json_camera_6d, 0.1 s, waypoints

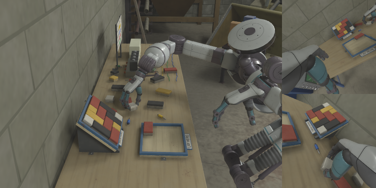R -52 60 1857, -1 90 43, -84 23 -50, 43, tips 21 25 153, 30 87 155, 6 89 154. L 360 106 1228, 0 90 43, 100 0 1, 119, tips 21 14 152, 30 -130 154, 6 -130 154. Base. Camera 914, 0 -90 -43
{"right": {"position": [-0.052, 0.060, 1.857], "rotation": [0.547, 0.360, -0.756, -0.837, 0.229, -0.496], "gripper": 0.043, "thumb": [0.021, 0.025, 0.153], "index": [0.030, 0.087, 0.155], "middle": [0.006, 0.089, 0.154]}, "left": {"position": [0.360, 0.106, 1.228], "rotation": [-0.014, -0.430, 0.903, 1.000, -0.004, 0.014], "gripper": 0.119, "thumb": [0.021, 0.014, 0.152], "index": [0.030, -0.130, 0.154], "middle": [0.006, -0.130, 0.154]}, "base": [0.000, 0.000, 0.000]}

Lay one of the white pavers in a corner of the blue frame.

{"right": {"position": [-0.042, 0.045, 1.843], "rotation": [0.546, 0.361, -0.756, -0.837, 0.230, -0.496], "gripper": 0.028, "thumb": [0.023, 0.046, 0.149], "index": [0.029, 0.072, 0.151], "middle": [0.006, 0.082, 0.153]}, "left": {"position": [0.361, 0.106, 1.228], "rotation": [-0.014, -0.430, 0.903, 1.000, -0.003, 0.014], "gripper": 0.119, "thumb": [0.021, 0.014, 0.152], "index": [0.030, -0.130, 0.154], "middle": [0.006, -0.130, 0.154]}, "base": [0.000, 0.000, 0.001]}
